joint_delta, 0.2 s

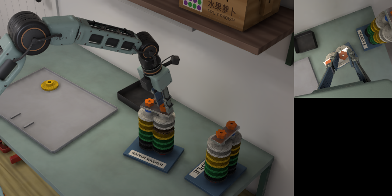R joints 13 42 -4 74 9 46 -18, 691 -166 238, 32 -2 -95, -6 -100 0, 32. Torso joints 424. Base. Camera -165 -939 1116, 57 57 -59, 71 -70 0

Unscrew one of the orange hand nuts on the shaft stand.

R526507527494502505433468 B500500500
